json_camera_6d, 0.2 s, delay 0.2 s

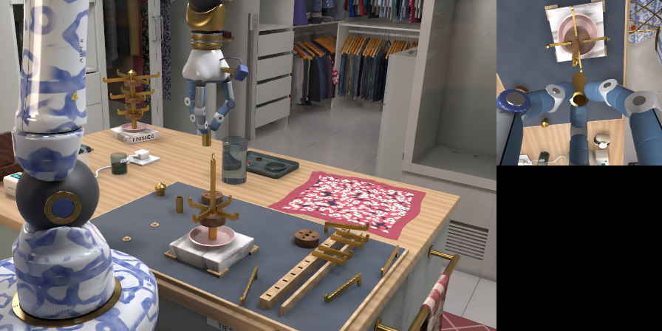R -82 -81 1038, -2 94 35, -95 9 -31, 13, tips 0 -14 146, 12 7 147, -13 7 147. Base. Camera 572, 3 -94 -34
{"arm": {"position": [-0.082, -0.081, 1.038], "rotation": [0.318, 0.338, -0.886, -0.948, 0.090, -0.306], "gripper": 0.013, "thumb": [0.000, -0.014, 0.146], "index": [0.012, 0.007, 0.147], "middle": [-0.013, 0.007, 0.147]}, "base": [0.000, 0.000, 0.000]}

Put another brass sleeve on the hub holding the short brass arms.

{"arm": {"position": [-0.068, -0.070, 1.038], "rotation": [0.317, 0.333, -0.888, -0.948, 0.092, -0.304], "gripper": 0.000, "thumb": [0.000, -0.006, 0.142], "index": [0.000, 0.001, 0.141], "middle": [-0.002, 0.001, 0.141]}, "base": [0.000, 0.000, 0.000]}
